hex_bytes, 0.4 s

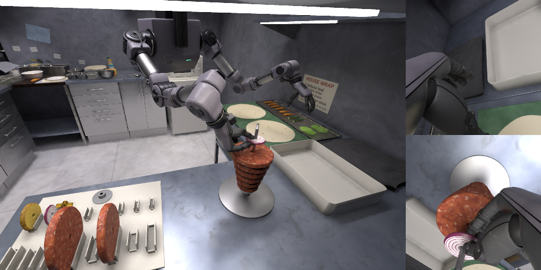R 156 320 527, 89 24 38, -23 97 -8, 3, tips 14 37 124, 21 55 126, 5 56 125, -12 43 56, -28 40 51. L 525 383 970, 0 100 0, -63 0 78, 96, tips 15 12 123, 26 -105 124, 5 -106 125, -16 -106 122, -40 -102 103. Base. Camera 590, 0 50 87, 100 -1 0

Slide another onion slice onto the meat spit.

81F8A583A62E6C5794FC37D474D84080C86E81B80084E81E800800800800800800800800800800800800000800800800800800800800800800800800800800800800800800800
